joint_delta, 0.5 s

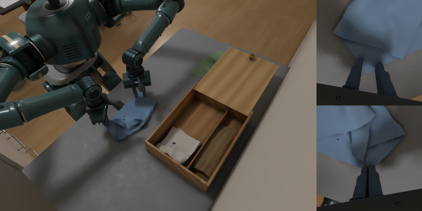R joints 107 46 -112 125 -85 76 36, 359 -162 34, -1 0 -100, 65 -76 0, 2. L joints 102 21 -108 112 -84 74 43, 366 36 20, -1 1 -100, -72 -69 0, 25. Torso joints 258. Base. Camera 833 -355 739, -40 43 -80, 79 62 -6

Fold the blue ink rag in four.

R500500500500500500499499 L496499497499495497501500
